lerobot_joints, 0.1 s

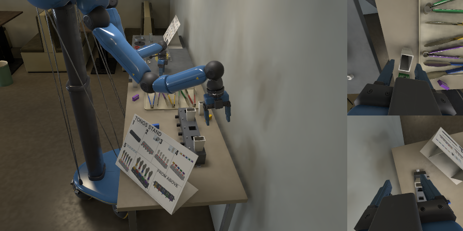R joints 33 43 79 0 -109 57, 592 -550 375, 18 -12 -98, -98 -1 -18, 79. L joints 32 5 93 -1 -98 -48, 411 425 129, 0 1 -100, -27 -96 -1, 57. Torso joints 837. Base. Camera 299 -1364 992, 10 81 -58, 99 -10 4
{"right_j1.pos": 33.0, "right_j2.pos": 42.7, "right_j3.pos": 78.8, "right_j4.pos": -0.5, "right_j5.pos": -109.1, "right_j6.pos": 56.8, "right_grip.pos": 84, "left_j1.pos": 32.0, "left_j2.pos": 5.3, "left_j3.pos": 92.8, "left_j4.pos": -0.6, "left_j5.pos": -97.9, "left_j6.pos": -47.7, "left_grip.pos": 60, "t1.pos": 837.2, "forward.pos": 0.0, "left.pos": 0.0, "turn_left.pos": 0.0}

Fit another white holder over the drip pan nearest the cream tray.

{"right_j1.pos": 33.0, "right_j2.pos": 42.7, "right_j3.pos": 78.8, "right_j4.pos": -0.5, "right_j5.pos": -109.1, "right_j6.pos": 56.8, "right_grip.pos": 84, "left_j1.pos": 32.2, "left_j2.pos": 5.3, "left_j3.pos": 91.9, "left_j4.pos": -0.2, "left_j5.pos": -97.3, "left_j6.pos": -47.9, "left_grip.pos": 60, "t1.pos": 837.2, "forward.pos": -0.1, "left.pos": 0.1, "turn_left.pos": 0.0}
